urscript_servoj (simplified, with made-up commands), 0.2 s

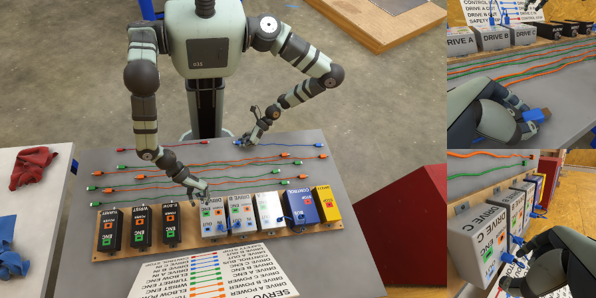R joints 113 -6 -8 96 -48 27 -104, 582 -73 950, 72 1 -69, 1 100 2, 21, tips 13 16 104, 13 62 105, 5 36 62, -8 34 56. L joints 66 58 26 120 -47 8 -73, 279 132 834, -11 -74 -66, -99 14 0, 6, tips 13 -26 104, 13 -52 105, 5 -37 60, -8 -34 54. Torso joints 816. Base. Camera 830 -54 1778, -48 10 -87, 12 99 4
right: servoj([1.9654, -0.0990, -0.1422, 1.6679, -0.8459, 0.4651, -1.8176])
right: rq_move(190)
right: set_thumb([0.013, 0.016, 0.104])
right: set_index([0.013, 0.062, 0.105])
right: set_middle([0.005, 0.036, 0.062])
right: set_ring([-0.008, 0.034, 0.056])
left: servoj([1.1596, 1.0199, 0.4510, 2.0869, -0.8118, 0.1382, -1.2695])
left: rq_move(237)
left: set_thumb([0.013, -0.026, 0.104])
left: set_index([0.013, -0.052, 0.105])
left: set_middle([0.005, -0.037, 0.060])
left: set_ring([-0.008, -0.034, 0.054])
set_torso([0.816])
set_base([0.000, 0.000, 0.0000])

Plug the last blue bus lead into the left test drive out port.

left: rq_move(255)
left: set_thumb([0.014, -0.035, 0.101])
left: set_index([0.015, -0.043, 0.101])
left: set_middle([0.005, -0.037, 0.057])
left: set_ring([-0.008, -0.034, 0.051])
set_base([0.000, 0.000, -0.0002])
